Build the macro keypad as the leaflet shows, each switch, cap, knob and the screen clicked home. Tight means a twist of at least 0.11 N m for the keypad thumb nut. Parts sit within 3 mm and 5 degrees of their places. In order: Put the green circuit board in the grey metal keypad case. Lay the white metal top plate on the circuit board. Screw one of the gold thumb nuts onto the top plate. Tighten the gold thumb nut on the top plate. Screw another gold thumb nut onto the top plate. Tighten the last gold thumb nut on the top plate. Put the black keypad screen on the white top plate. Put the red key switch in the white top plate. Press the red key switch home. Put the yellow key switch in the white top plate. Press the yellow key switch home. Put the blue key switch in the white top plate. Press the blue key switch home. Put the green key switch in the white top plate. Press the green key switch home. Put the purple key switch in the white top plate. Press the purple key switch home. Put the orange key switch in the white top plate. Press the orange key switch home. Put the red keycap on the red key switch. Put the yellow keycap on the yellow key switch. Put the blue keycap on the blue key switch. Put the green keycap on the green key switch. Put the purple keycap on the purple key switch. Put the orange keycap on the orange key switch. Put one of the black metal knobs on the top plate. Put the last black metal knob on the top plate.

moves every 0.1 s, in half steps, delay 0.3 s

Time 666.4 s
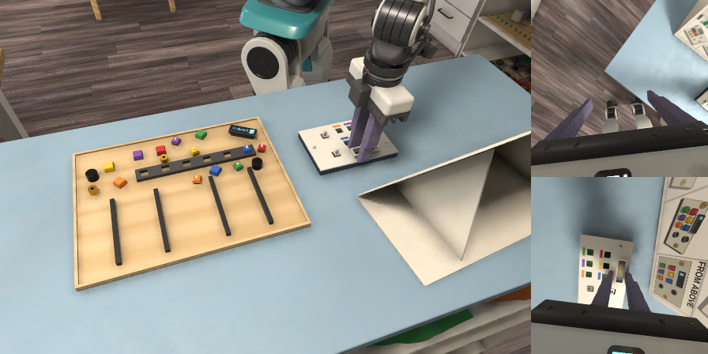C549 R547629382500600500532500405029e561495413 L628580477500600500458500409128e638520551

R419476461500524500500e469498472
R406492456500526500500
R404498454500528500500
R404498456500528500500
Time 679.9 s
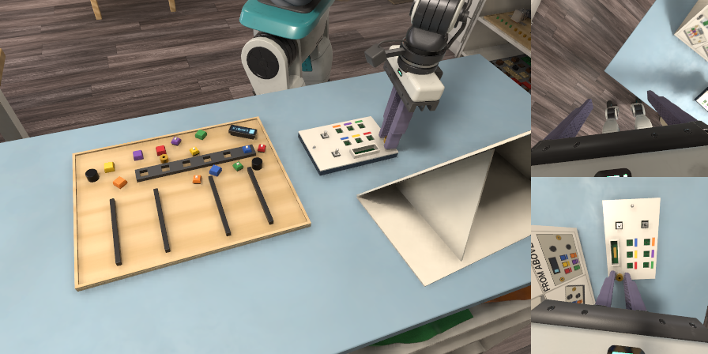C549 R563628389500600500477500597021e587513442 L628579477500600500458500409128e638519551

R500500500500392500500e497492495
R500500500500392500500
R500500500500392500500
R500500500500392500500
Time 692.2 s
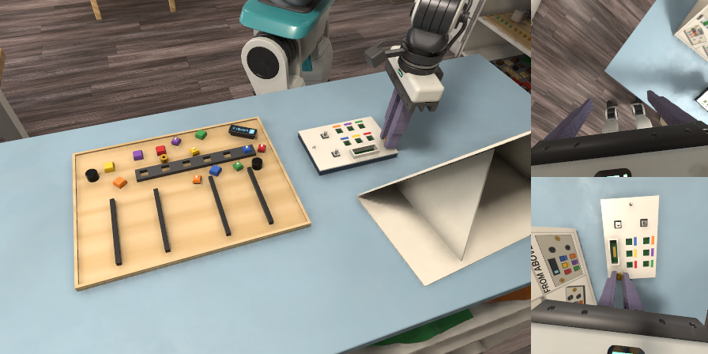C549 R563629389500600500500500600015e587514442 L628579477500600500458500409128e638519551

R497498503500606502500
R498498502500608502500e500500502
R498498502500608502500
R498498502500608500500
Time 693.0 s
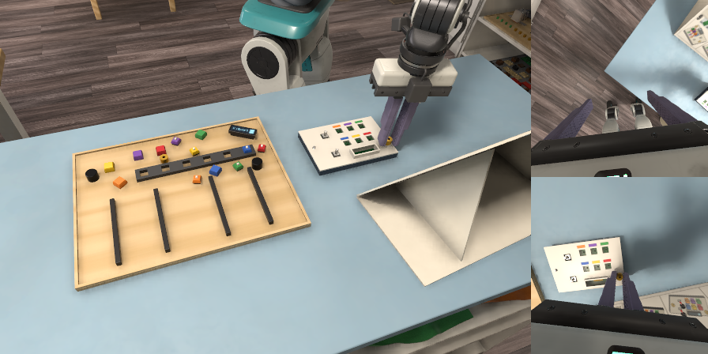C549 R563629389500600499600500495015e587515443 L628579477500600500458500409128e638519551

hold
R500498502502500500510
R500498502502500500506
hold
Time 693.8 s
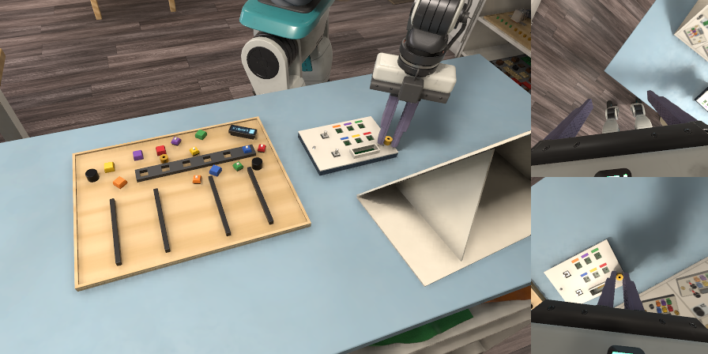C549 R563629389500600500596500472025e587515443 L628579477500600500458500409128e638519551

R500500500500454500500e497492495
R500500500500414500500
R500500500500396500500
R500500498500392500500
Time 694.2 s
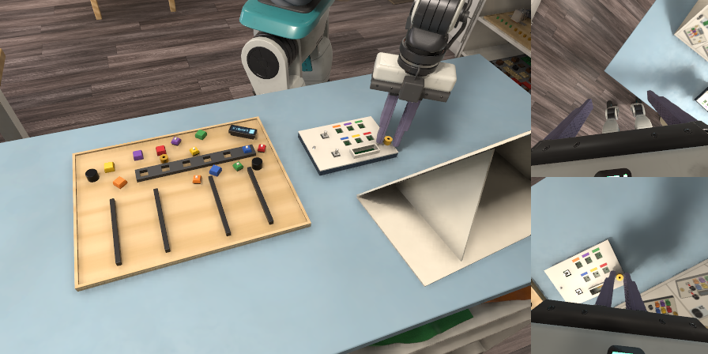C549 R563628389500600500598500479021e588515443 L628579477500600500458500409128e638519551

R500500498500392500500
R500500500500392500500
R500500500500392500500e497492497
R500500500500392500500
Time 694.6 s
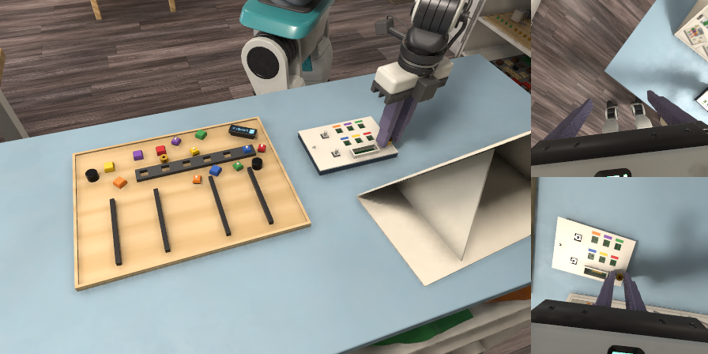C549 R563628389500600500584500554021e587514443 L628579477500600500458500409128e638519551

R500500500500392500500
R500500502500392500500
R500500500500390500500
R500500500500390500500
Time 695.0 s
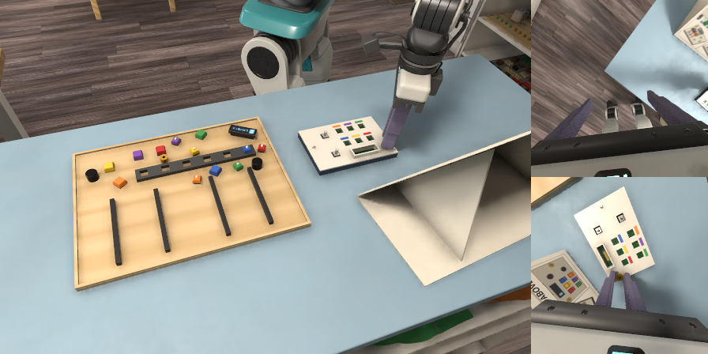C549 R563628389500600500518500598021e587513442 L628579477500600500458500409128e638519551

R500500500500392500500e497494495
R500500500500392500500
R500500500500392500500
R500500500500392500500
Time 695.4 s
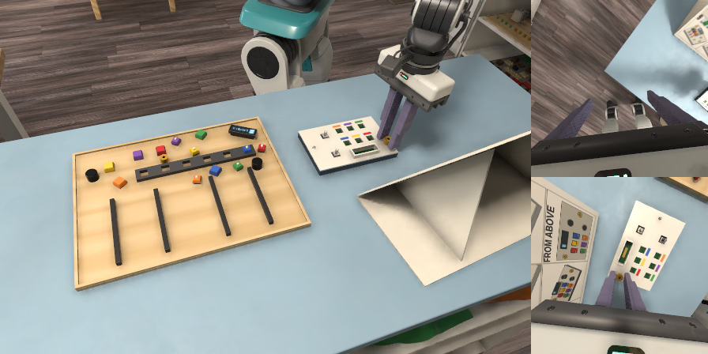C549 R563628389500600500440500580021e587513442 L628579477500600500458500409128e638519551

R500500500500392500500e494490491
R500500500500392498500
R500500500502392500500
R498500500500392500500
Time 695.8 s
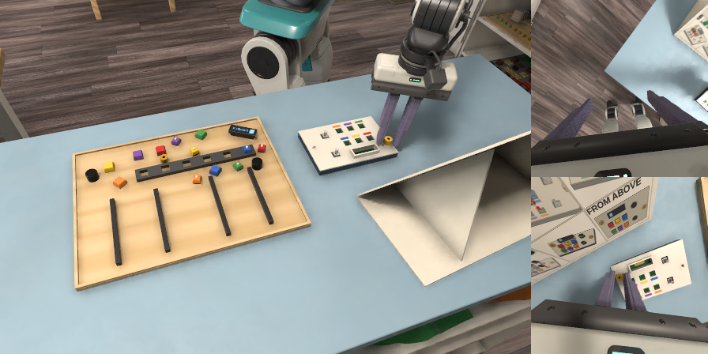C549 R563629389499600500401499510021e586512442 L628579477500600500458500409128e638519551

R500500500500392500500
R500500500500392500500
R502500500500392500500e494490491
R500500500500392500500
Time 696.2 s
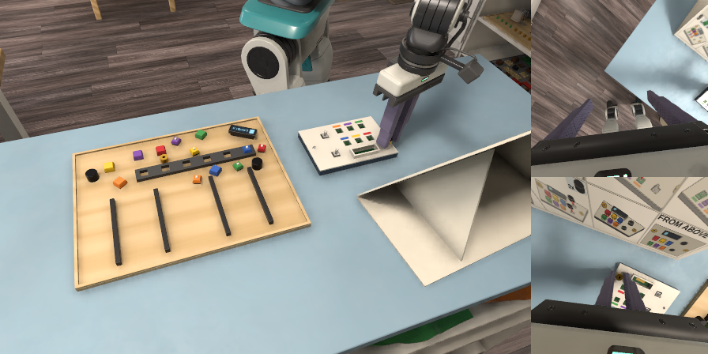C549 R563629389500600500425500434021e585510440 L628579477500600500458500409128e638519551

R500500500500392500500
R498500500502392500500
R500500500502392500500
R502500500500400500500e489486486
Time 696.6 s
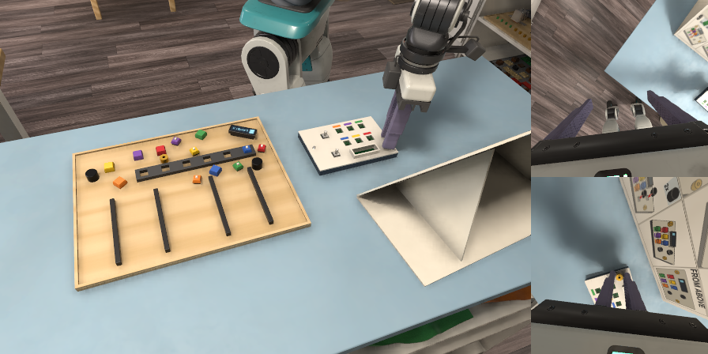C549 R563629389500600499497499400021e584508439 L628579477500600500458500409128e638519551

R500500500500438500500
R498498500500478500500
hold
R502500500500500500479
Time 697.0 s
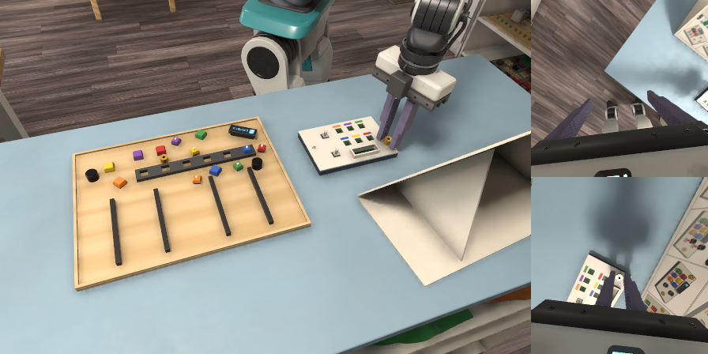C549 R563629389500600500566500425021e583506436 L628580477500600500458500409128e638519551

hold
R500500500
hold
hold
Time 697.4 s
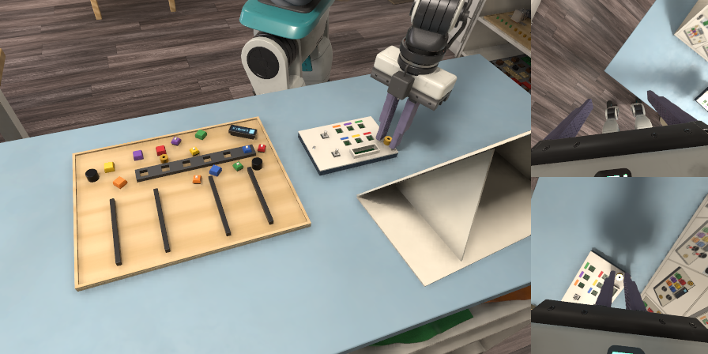C549 R563628389500600500569500428021e582505436 L628579477500600500458500409128e638519551

hold
R500500500500508500500
R500500500500546500500
R500500500500586500500
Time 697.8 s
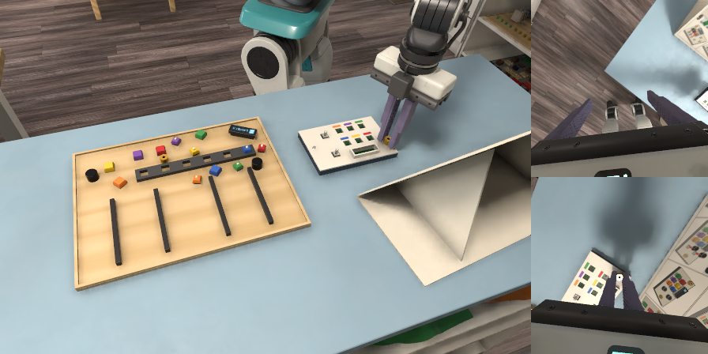C549 R563628389500600500569500428014e582505436 L628579477500600500458500409128e638519551

R500500500500604500500
R500500500500606500500
R500500500500606500500
R500500500500608500500
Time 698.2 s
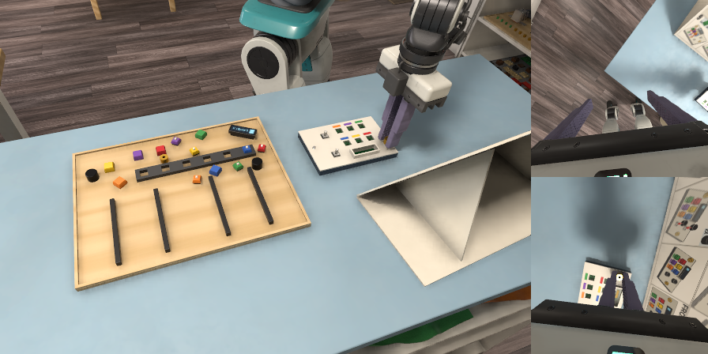C549 R563628389500600500532500405014e583506437 L628579477500600500458500409128e638519551

R500500500500608500500
R500500500500608500500
R500500500500606500500
R500500500500606500500e503506503
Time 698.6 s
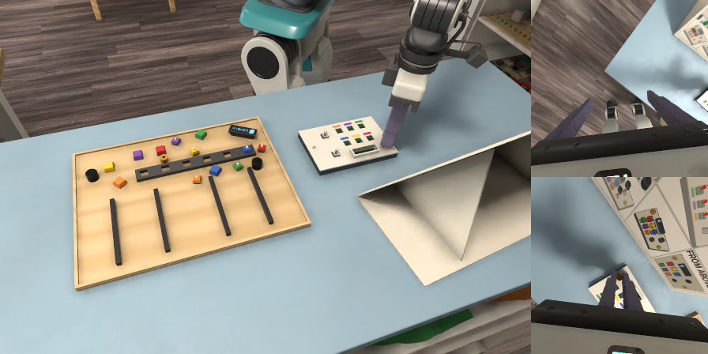C549 R563628389500600500453500412014e585509439 L628579477500600500458500409128e638519551

R500500500500608500500
R500500500500608500500
R500500498500608500500
R500500498500608500500e500502500
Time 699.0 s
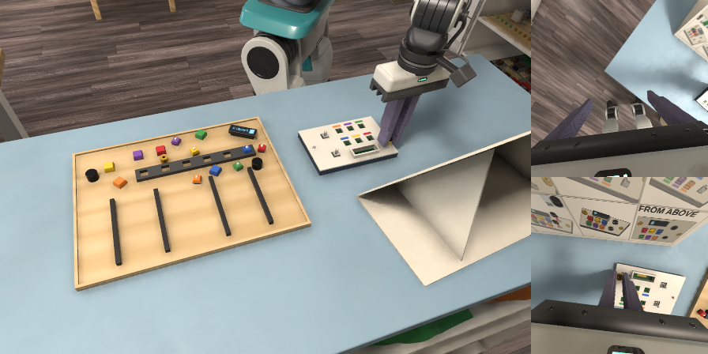C549 R563628389500600500404500473014e586511441 L628579477500600500458500409128e638519551

R500500498500608500500
R498500500500606500500
R498500500500606500500
R498500500500608500500
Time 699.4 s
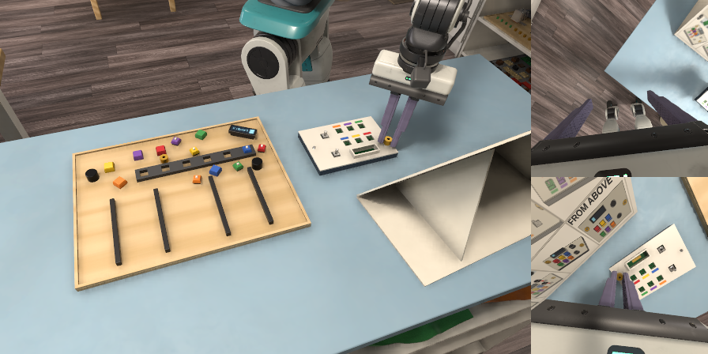C549 R563629389500600500415500552014e586512441 L628580477500600500458500409128e638519551

R498500500500608500500e500500500
R498500500500608500500
R498500500500608500500
R498500500500608500500
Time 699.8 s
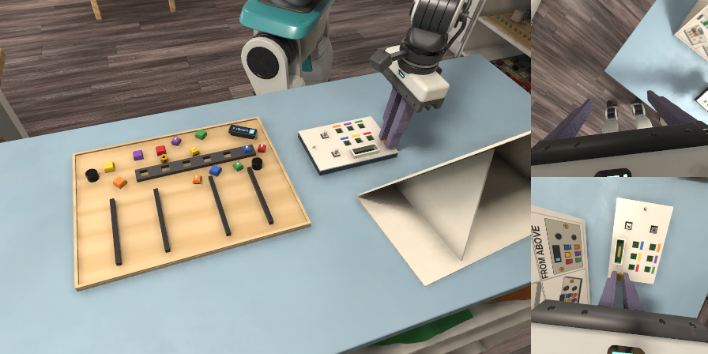C549 R563629389500600500480500598014e587513442 L628579477500600500458500409128e638519551

R498500500500606500500
R498500500500606500500
R498498500500608500500e500500500
R498498500500608500500
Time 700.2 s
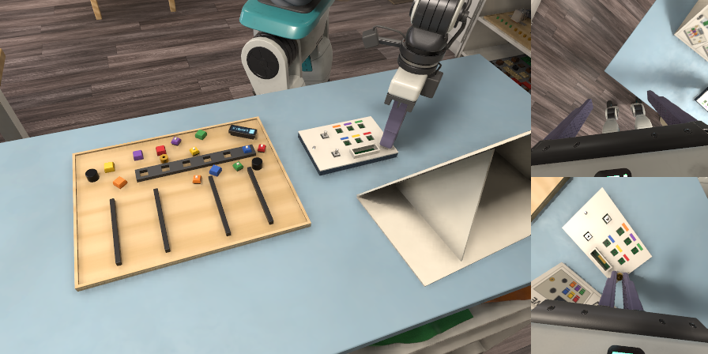C549 R563629389500600499557500582014e587514443 L628579477500600500458500409128e638519551

R498498500502608500500
R498498500502600500500
R498498500500568500500
R498498500500532500500
